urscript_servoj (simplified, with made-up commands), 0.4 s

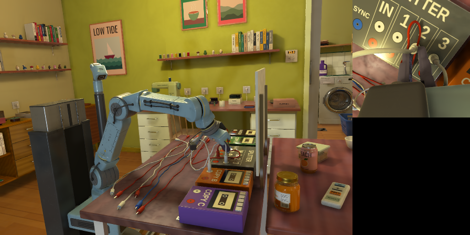R joints 22 26 15 72 2 72 -77, 666 -46 92, 43 37 -82, 65 -76 -1, 11. Torso joints 174. Base. Camera 853 -972 392, -37 91 -19, 93 36 -7
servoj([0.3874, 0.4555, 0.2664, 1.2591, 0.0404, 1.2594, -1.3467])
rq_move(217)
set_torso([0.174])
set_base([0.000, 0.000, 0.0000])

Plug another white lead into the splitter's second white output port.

servoj([0.3765, 0.4592, 0.2594, 1.1566, -0.0148, 1.3703, -1.3413])
rq_move(254)
